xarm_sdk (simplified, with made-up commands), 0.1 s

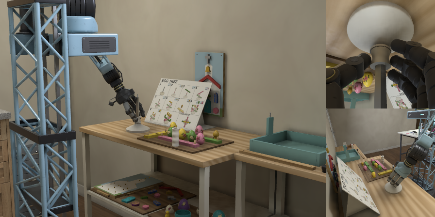R 635 486 78, 35 -38 -86, 76 65 3, 32, tips 0 -28 176, 30 25 178, 0 27 179, -30 25 178. Camera -669 -1557 527, 58 80 -16, 81 -59 -1
arm.set_servo_cartesian([635.1, 485.9, 78.5, 178.3, 30.9, 129.5])
arm.set_gripper_position(177)
arm.move_thumb(0.0, -28.5, 176.2)
arm.move_index(30.3, 24.6, 177.7)
arm.move_middle(0.0, 26.6, 178.5)
arm.move_ring(-30.3, 25.0, 178.0)

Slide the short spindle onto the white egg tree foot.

arm.set_servo_cartesian([635.2, 486.3, 79.2, 178.3, 30.9, 129.5])
arm.set_gripper_position(163)
arm.move_thumb(0.0, -26.7, 175.8)
arm.move_index(30.3, 24.7, 177.6)
arm.move_middle(0.0, 25.6, 178.5)
arm.move_ring(-30.3, 24.4, 178.1)
